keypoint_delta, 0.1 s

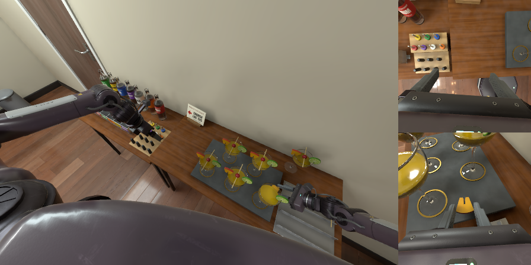R 401 768 188, -55 67 49, 67 0 74, 39. L -236 579 413, 19 96 23, 78 0 -62, 110. Base. Camera 822, 0 81 58, 100 0 0

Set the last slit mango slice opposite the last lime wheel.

R507498496502499503496499497 L500500500 B500500500
